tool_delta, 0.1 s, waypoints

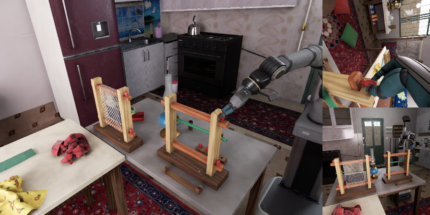R 212 397 675, -42 82 38, -68 -1 -74, 4, tips 13 27 105, 13 50 106, 6 38 53. Base. Camera 1532, -2 47 88, 100 4 0

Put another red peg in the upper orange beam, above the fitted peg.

R509500512500500500496t501513496i502487496m500499501 B500500500
